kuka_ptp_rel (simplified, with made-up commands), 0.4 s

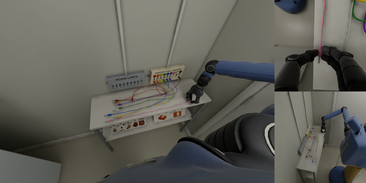R joints 92 93 -115 109 -68 -8 113, 462 -704 41, 0 1 -100, 99 -14 0, 7, tips 0 -16 175, 15 14 177, -15 13 177. Torso joints 838. Base. Head -22 48. Camera 127 -41 792, 62 -25 -75, -37 -93 -1

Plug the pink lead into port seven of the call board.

PTP_REL {A1 2.42, A2 1.69, A3 4.13, A4 1.19, A5 -3.11, A6 2.65, A7 -17.99}
GRIP(0.0)
SET_thumb({thumb_x 0.0, thumb_y -0.9, thumb_z 0.8})
SET_index({index_x 0.0, index_y -0.1, index_z 0.0})
SET_middle({middle_x 0.0, middle_y 0.3, middle_z -0.1})
SET_torso({t1 -0.9})
